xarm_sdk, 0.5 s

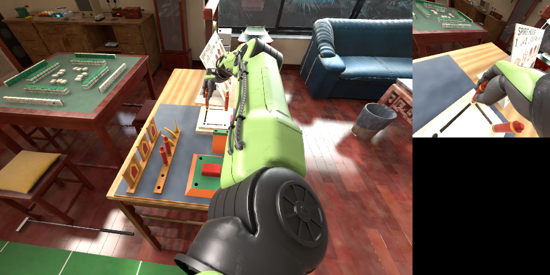R 430 -730 123, 13 18 -97, 75 -66 -3, 11, tips 15 33 125, 24 58 126, 6 60 125, -10 41 60. Base. Head -62 46. Camera 73 -71 607, 34 -61 -72, -88 -48 -1
arm.set_servo_cartesian([430.0, -729.9, 123.3, -178.4, -12.9, 48.1])
arm.set_gripper_position(101)
arm.move_thumb(15.0, 32.5, 124.8)
arm.move_index(23.9, 58.0, 126.2)
arm.move_middle(6.2, 59.7, 125.1)
arm.move_ring(-9.9, 41.1, 60.1)
base.move(0.0, 0.0, 0.0)
head.move(-61.5, 46.1)

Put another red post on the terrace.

arm.set_servo_cartesian([429.2, -730.3, 110.6, -178.6, -12.7, 45.4])
arm.set_gripper_position(0)
arm.move_thumb(15.8, 39.2, 123.2)
arm.move_index(23.0, 53.5, 124.7)
arm.move_middle(6.1, 57.7, 124.2)
arm.move_ring(-9.9, 41.2, 60.1)
